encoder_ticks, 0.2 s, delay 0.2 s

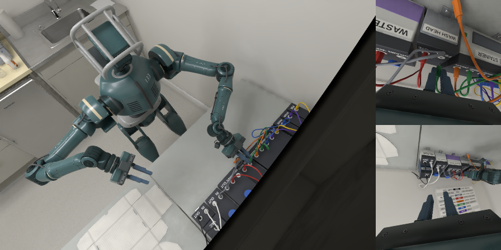R joints 79 82 -58 131 -97 56 -156, 455 -239 321, 70 41 -58, -50 87 1, 25. L joints 81 29 -95 90 27 -69 87, 648 135 129, 80 12 -59, -15 99 -1, 11. Torso joints 337. Base. Camera 842 -210 1039, -50 27 -82, 69 70 -19
2945,2976,1389,3537,940,2684,278,25,2965,2379,964,3074,2350,1268,3039,11,337,0,0,2048

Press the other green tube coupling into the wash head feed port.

2945,2976,1389,3537,940,2684,278,25,2947,2377,962,3067,2330,1278,3051,0,337,0,0,2048
